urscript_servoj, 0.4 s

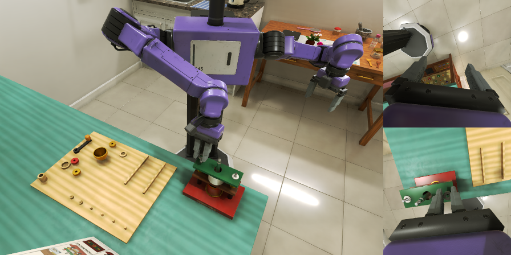R joints 124 16 56 97 -53 -79 -58, 524 -58 994, 24 -13 -96, -48 -88 0, 21. L joints 134 113 71 137 -15 -159 37, 290 409 1051, 0 0 -100, 87 50 0, 94. Torso joints 758. Base. Camera 978 -98 1553, -72 1 -69, 0 100 2
servoj([2.1592, 0.2746, 0.9693, 1.6995, -0.9170, -1.3873, -1.0052]) # right
rq_move(199) # right
servoj([2.3347, 1.9712, 1.2426, 2.3902, -0.2639, -2.7669, 0.6531]) # left
rq_move(0) # left
set_torso([0.758])
set_base([0.000, 0.000, 0.0000])

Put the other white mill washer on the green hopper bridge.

servoj([2.1513, 0.2728, 0.9633, 1.6990, -0.9281, -1.3773, -1.0047]) # right
rq_move(254) # right
set_base([0.000, 0.000, 0.0001])
